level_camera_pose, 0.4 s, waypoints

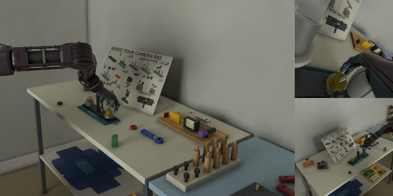R -161 581 1424, 0 100 -1, 99 0 13, 43, tips 12 11 105, 20 67 106, 5 67 105, -8 35 49, -18 34 45. Base. Camera 636, 1 34 94, 100 -3 0
R460645606500600499599500513043t500500500i500500500m500500500r500500500l500500500 B500500500

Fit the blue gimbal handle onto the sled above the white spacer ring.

R461642605500600499599500513044i500501500m500501500r500498504l501499504
